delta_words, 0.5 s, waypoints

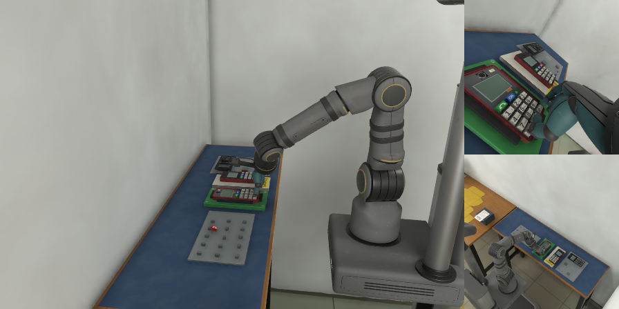R 69 513 1061, -14 99 3, 16 0 99, 10, tips 14 23 91, 14 56 92, 5 36 62. Base. Camera 538, 0 35 94, 100 0 0

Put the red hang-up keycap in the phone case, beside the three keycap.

R left 34 up 21 near 58 tipaway 2 ccw 3 tipleft 11 close 4t500502499i500499500m500500498 B500501500
